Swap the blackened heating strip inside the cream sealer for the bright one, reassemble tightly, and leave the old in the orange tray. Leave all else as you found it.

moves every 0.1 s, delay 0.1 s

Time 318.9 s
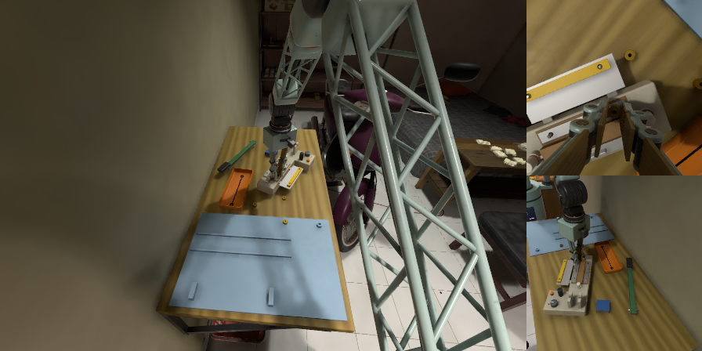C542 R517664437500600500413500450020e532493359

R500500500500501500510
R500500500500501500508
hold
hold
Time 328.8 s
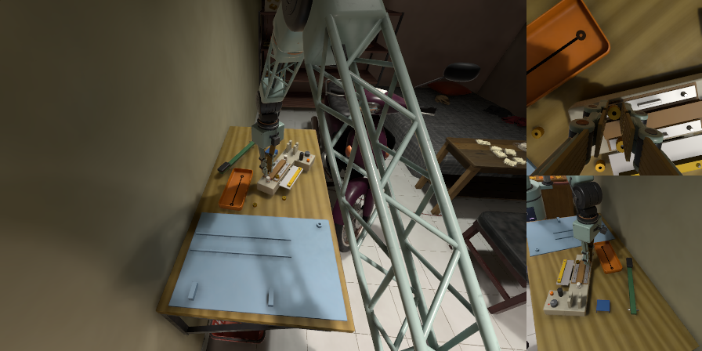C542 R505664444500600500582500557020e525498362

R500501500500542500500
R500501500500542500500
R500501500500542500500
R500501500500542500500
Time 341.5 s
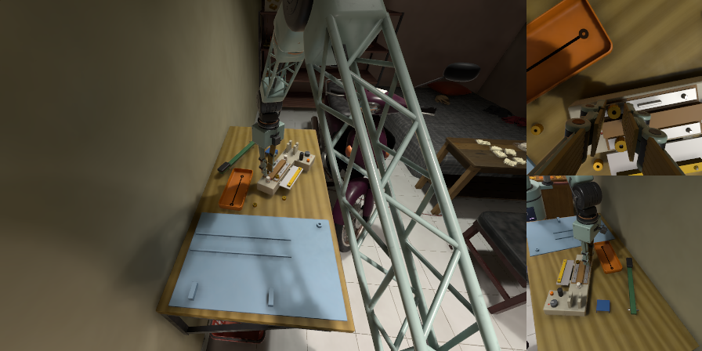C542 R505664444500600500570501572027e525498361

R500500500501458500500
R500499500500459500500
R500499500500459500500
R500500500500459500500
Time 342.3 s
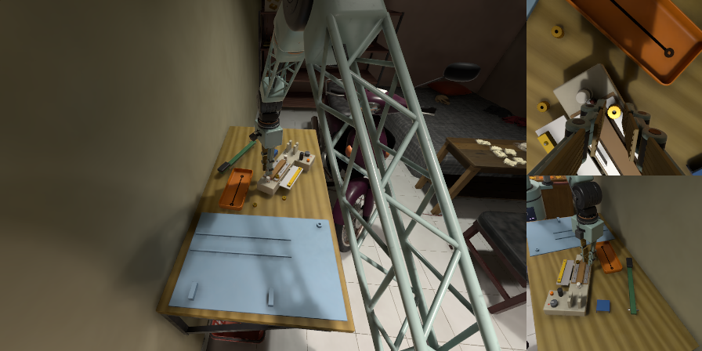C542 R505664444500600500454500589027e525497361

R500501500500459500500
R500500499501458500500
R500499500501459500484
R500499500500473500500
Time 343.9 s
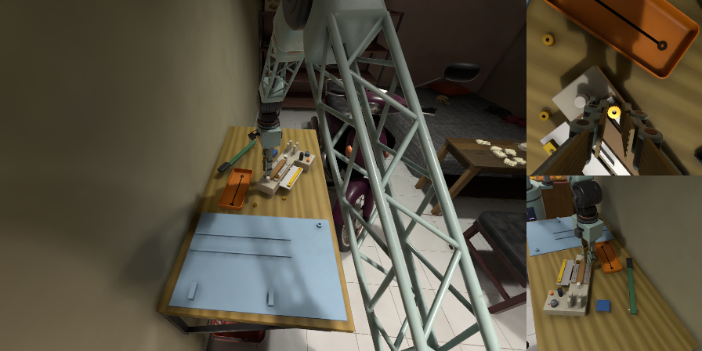C542 R505664444500600500481500598019e525497361

R500501500499541500500
R500501500500542500500
R500501500500542500500
R500501500500542500500
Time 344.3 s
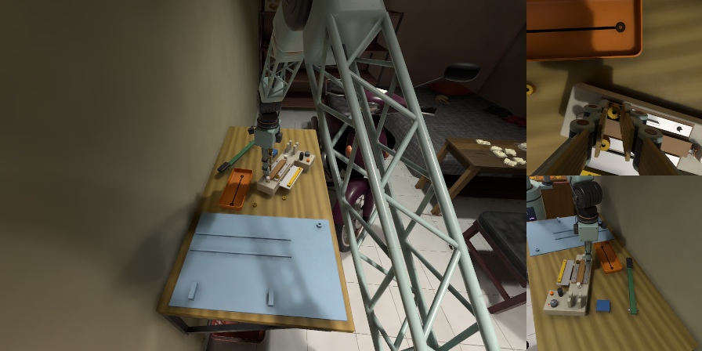C542 R505664444500600500542500591019e525497361

R500501500500541500500
R500501500500541500500
R500501500500542500500
R500501500500542500500
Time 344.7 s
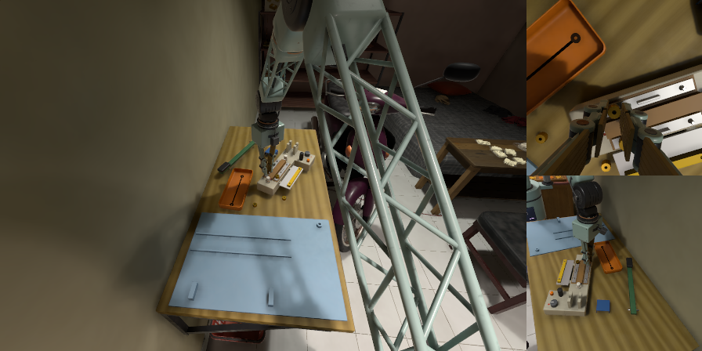C542 R505664444500600500587500550019e525498361

R500501500500541500500
R500501500500541500500
R500501500500542500500
R500501500500542500500
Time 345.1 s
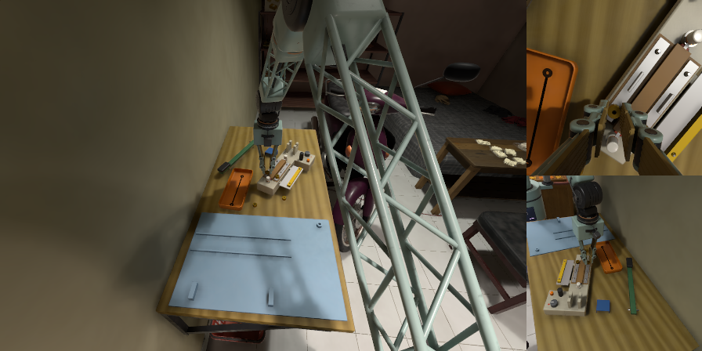C542 R505664444500600500599500490019e525498361

R500501500500542500500
R500500500500541500500
R500501500500541500500
R500501500500542500500
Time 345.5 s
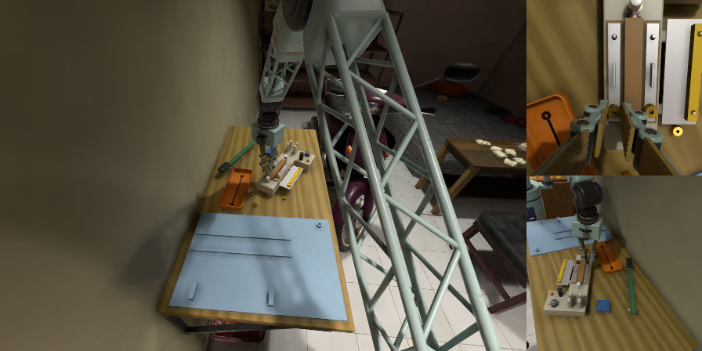C542 R505664444500600500575500434019e525498361

R500501500500542500500
R500501500500541500500
R500501500500541500500
R500501500500542500500
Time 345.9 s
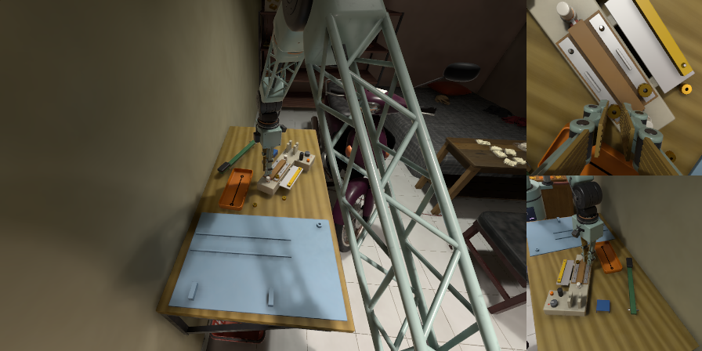C542 R505664444500600500522500402019e525498361

R500501500500542500500
R500500500500541500500
R500500500500541500500
R500501500500542500500
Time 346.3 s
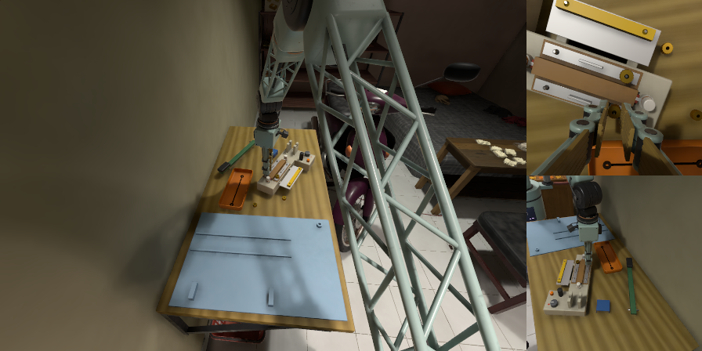C542 R505664444500600500461500408019e525497361

R500501500500537500510
R500500500500521500507
hold
hold
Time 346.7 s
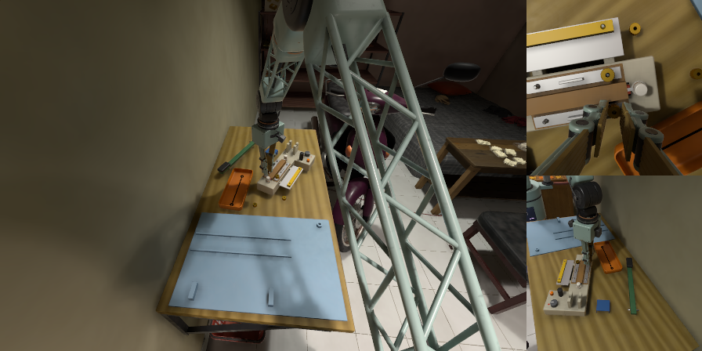C542 R505664444500600500426500432026e525497361

hold
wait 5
R500501500
hold
R500501500
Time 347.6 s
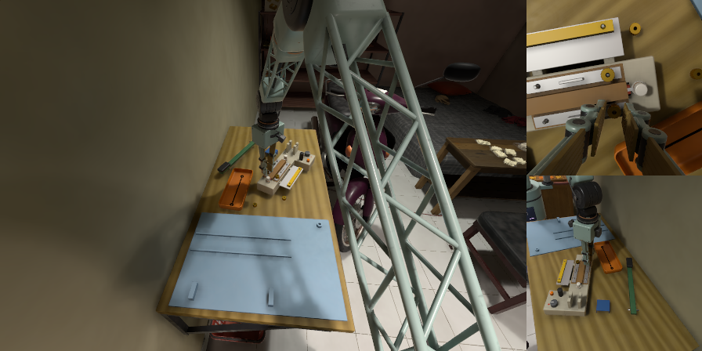C542 R505664444500600500427500432027e525498361

hold
hold
R500500500500483500500
R500500500500466500500
R500500500500458500500
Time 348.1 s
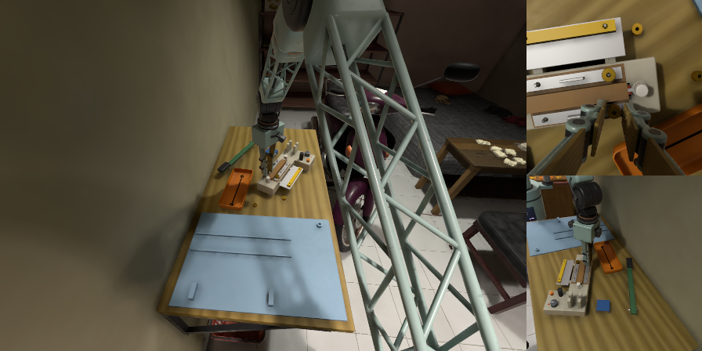C542 R505664444500600500433500425026e525498361

R500500500500458500500
R500500500500458500500
R500500500500459500500
R500500500500459500500
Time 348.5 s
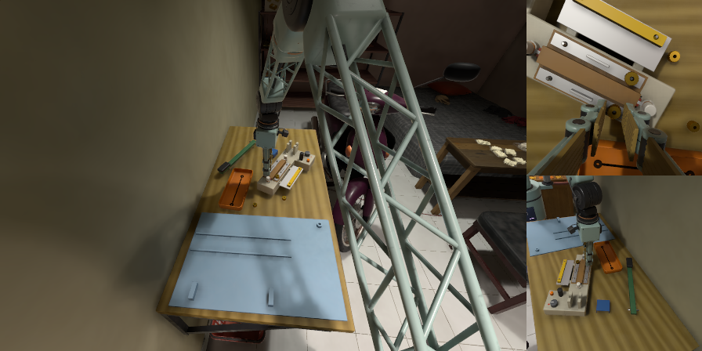C542 R505664444500600500490500401026e525498361

R500500500500458500500
R500500500500458500500
R500500500500459500500
R500500500500459500500
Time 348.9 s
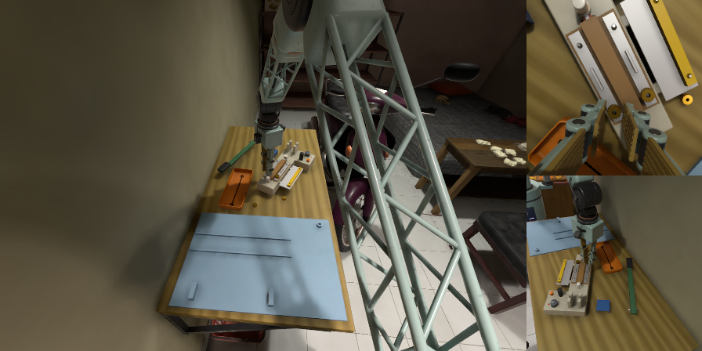C542 R505664444500600500550500413026e525498361

R500500500500458500500
R500500500500458500500
R500500500500459500500
R500500500500459500500
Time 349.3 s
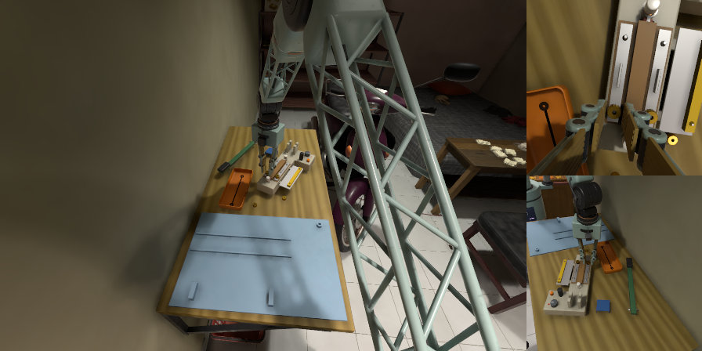C542 R505664444500600500591500459026e525498361

R500500500500458500500
R500500500500458500500
R500500500500459500500
R500500500500459500500
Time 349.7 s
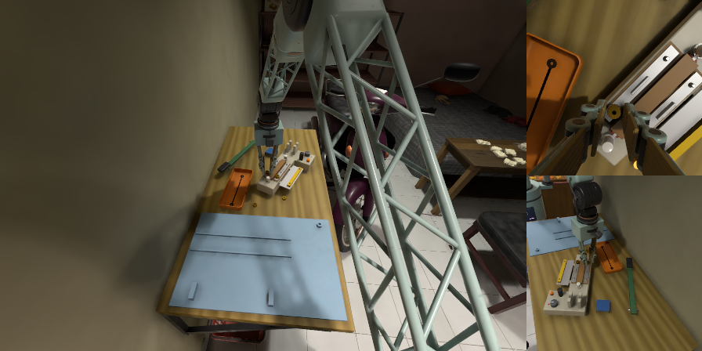C542 R505664444500600500598500520026e525498361

R500500500500458500500
R500500500500458500500
R500500500500459500500
R500500500500459500500
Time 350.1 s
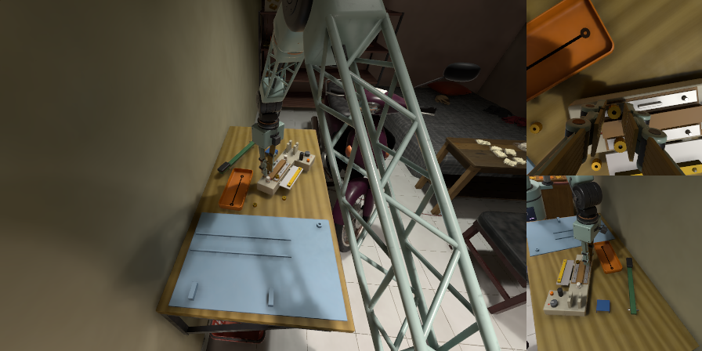C542 R505664444500600500568500573026e525498361

R500500500500459500500
R500500500500459500500
R500500500500458500500
R500500500500458500500
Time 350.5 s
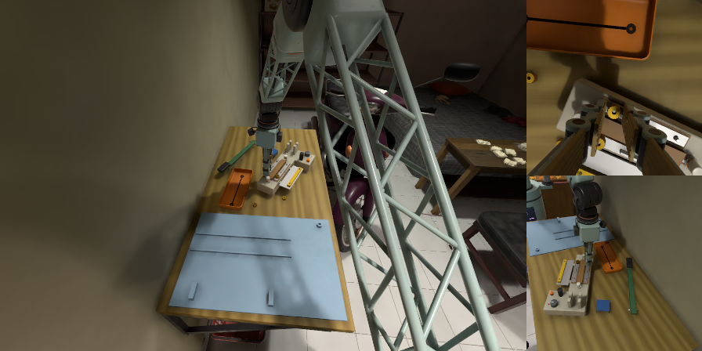C542 R505664444500600500513500599026e525498362

R500500500501459500500
R500500500501459500500
R500500499500458500500
R500500500500458500500
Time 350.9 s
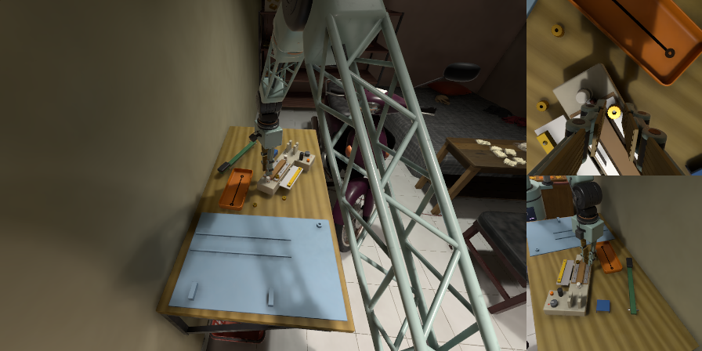C542 R505664444500600500453500588026e525497361

R500500500500459500500
R500499500500459500500
R500500500500466500485
R500500500500482500500
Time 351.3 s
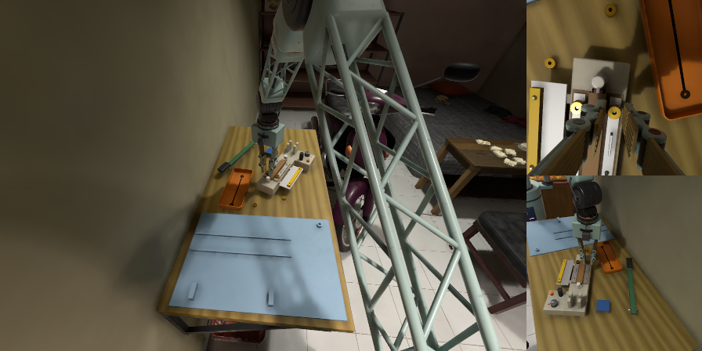C542 R505664444500600500410500544026e525497361

hold
hold
hold
hold
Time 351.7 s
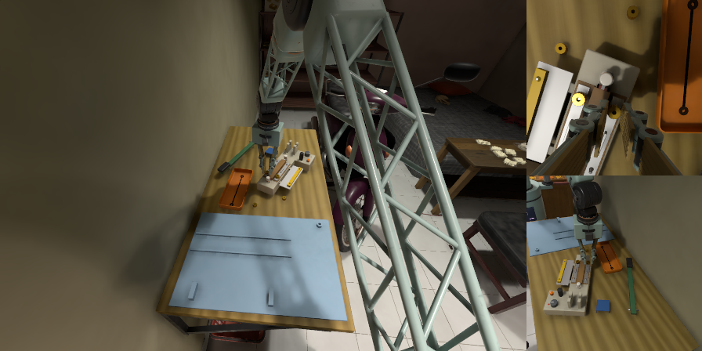C542 R505664444500600500404500529020e525497361

R500500500500508500500
R500500500500524500500
R500500500500537500500
R500500500500541500500
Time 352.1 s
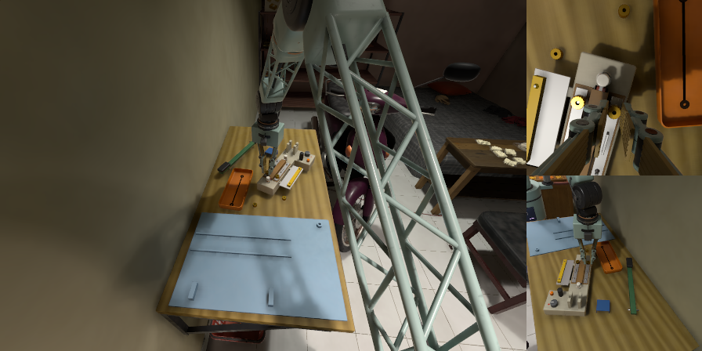C542 R505664444500600500410500544020e525497361

R500500500500542500500
R500500500500542500500
R500500500500541500500
R500500500500541500500
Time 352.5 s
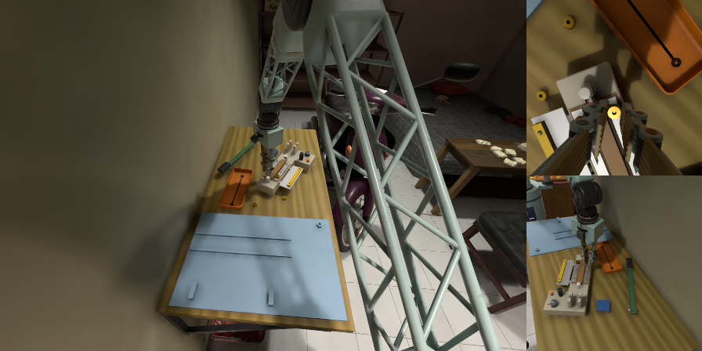C542 R505664444500600500453500588020e525497361

R500500500500542500500
R500500500500542500500
R500500500500541500500
R500500500500541500500
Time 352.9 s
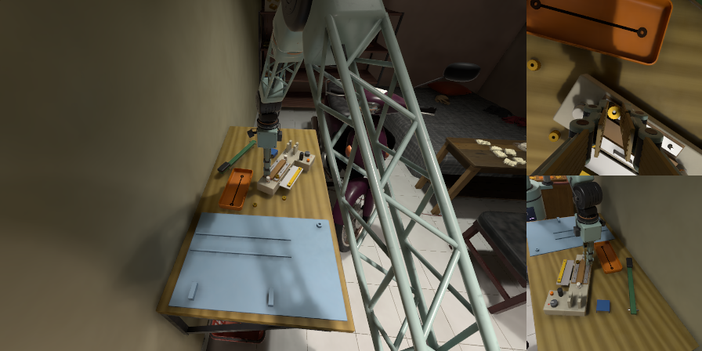C542 R505664444500600500513500599020e525498361

R500500500500542500500
R500500500500542500500
R500500500500541500500
R500500500500541500500
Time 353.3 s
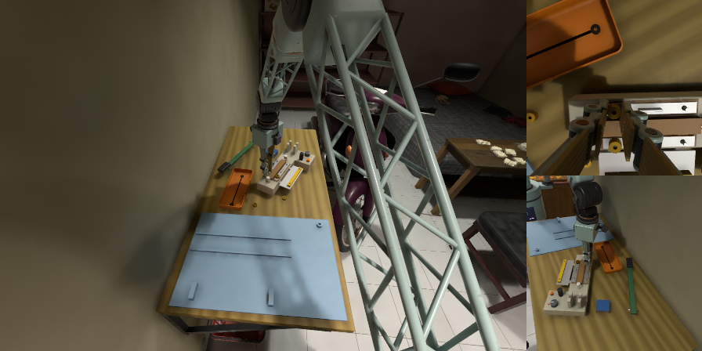C542 R505664444500600500569500573020e525498361

R500500500500542500500
R500500500500542500500
R500500500500542500500
R500500500500541500500
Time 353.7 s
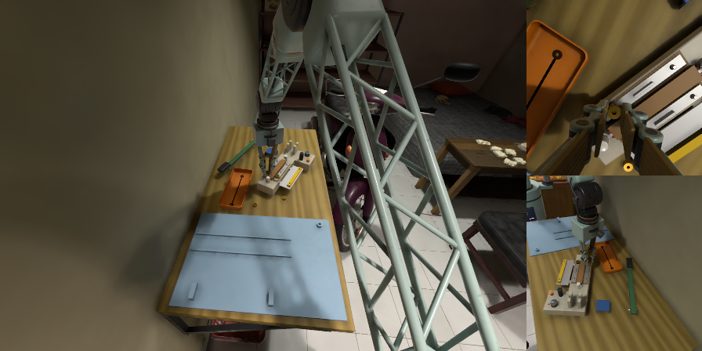C542 R505664444500600500598500519020e525498361

R500500500500541500500
R500500500500542500500
R500500500500542500500
R500500500500541500500
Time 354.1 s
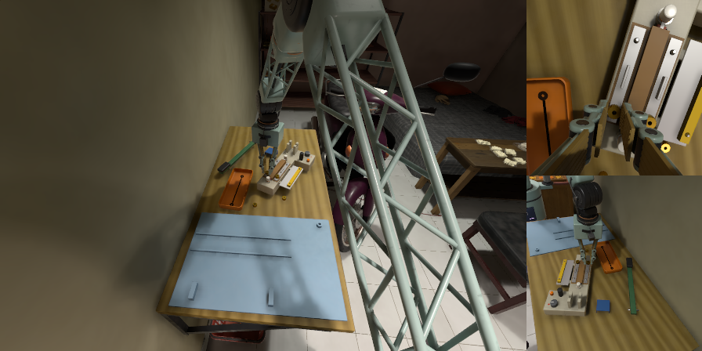C542 R505664444500600500591500458020e525498362

R500500500500541500500
R500500500500542500500
R500500500500542500500
R500500500500542500500
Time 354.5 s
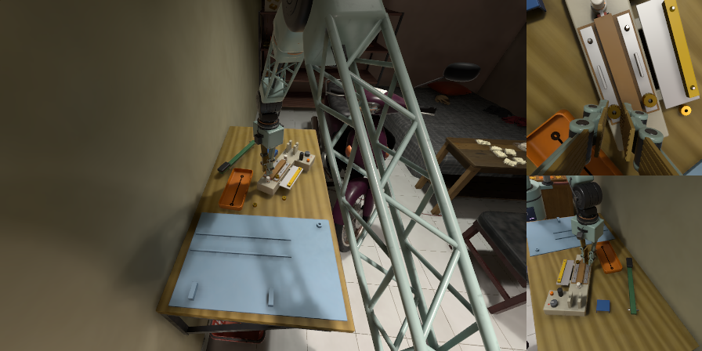C542 R505664444500600500549500413020e525498362

R500500500500541500500
R500500500500541500500
R500500500500541500500
R500500500500542500500
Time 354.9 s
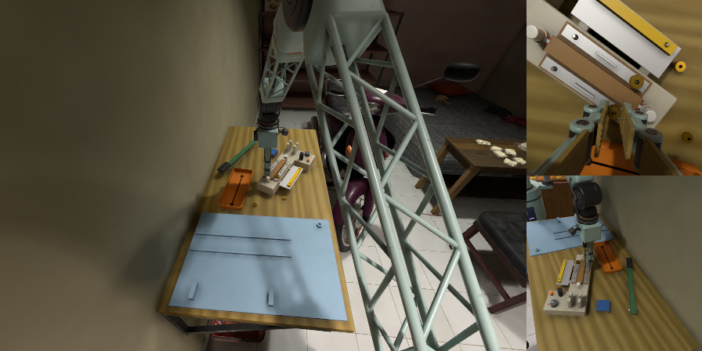C542 R505664444500600500490500401020e525498361

R500500500500542500500
R500500500500541500510
R500500500500527500507
R500500500500511500500
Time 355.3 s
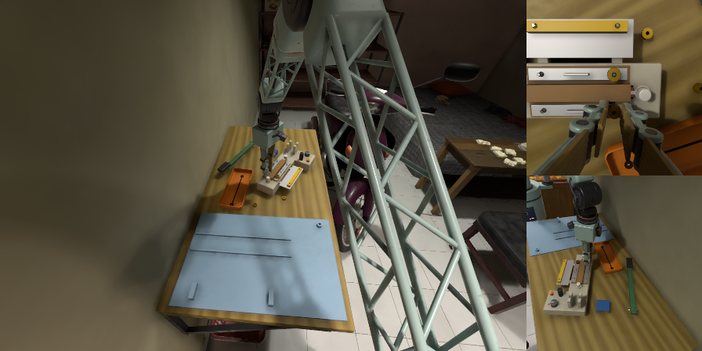C542 R505664444500600500433500425020e525498361

hold
R500500500500498500500
R500500500500486500500
R500500500500470500500
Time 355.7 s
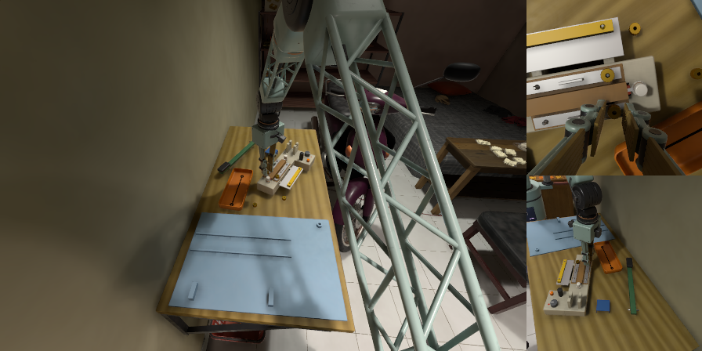C542 R505664444500600500427500432027e525498361

R500500500500461500500
R500500500500460500500
R500500500500460500500
R500500500500459500500
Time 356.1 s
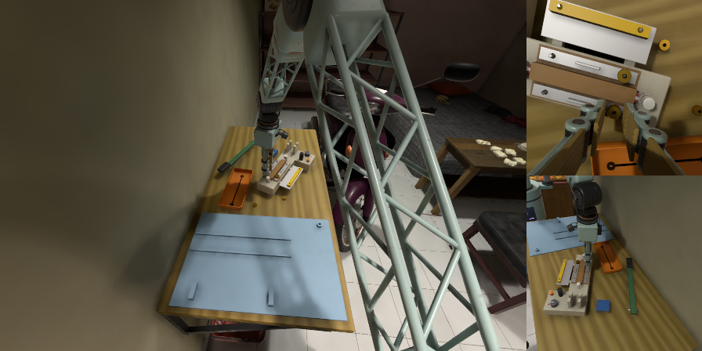C542 R505664444500600500469500405027e525498361

R500500500500459500500
R500500500500460500500
R500500500500460500500
R500500500500460500500
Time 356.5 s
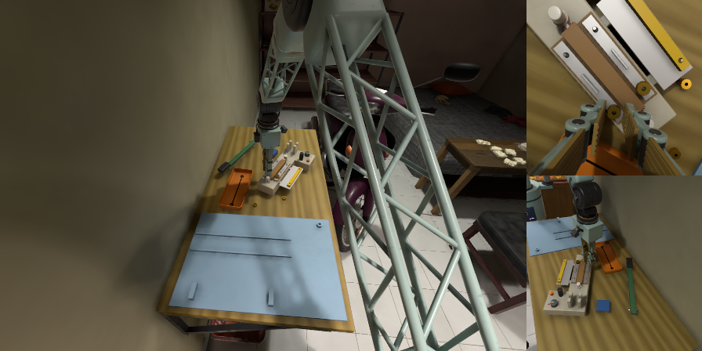C542 R505664444500600500529500404027e525498361

R500500500500460500500
R500500500500460500500
R500500500500460500500
R500500500500460500500
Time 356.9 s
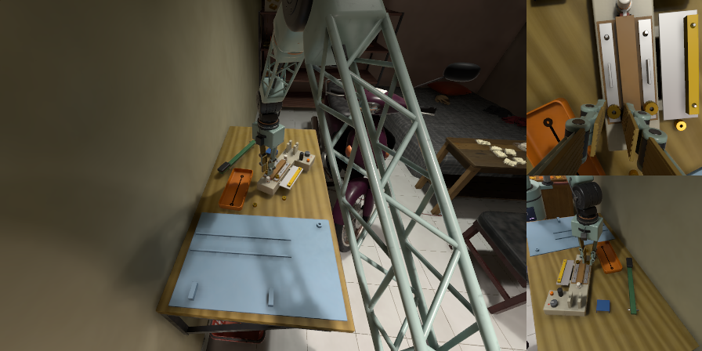C542 R505664444500600500578500438027e525498361

R500500500500460500500
R500500500500460500500
R500500500500460500500
R500500500500459500500
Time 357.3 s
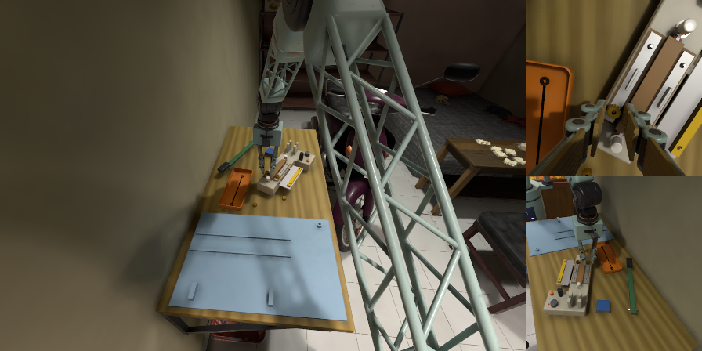C542 R505664444500600500600500493027e525498361

R500500500500459500500
R500500500500460500500
R500500500500460500500
R500500500500460500500
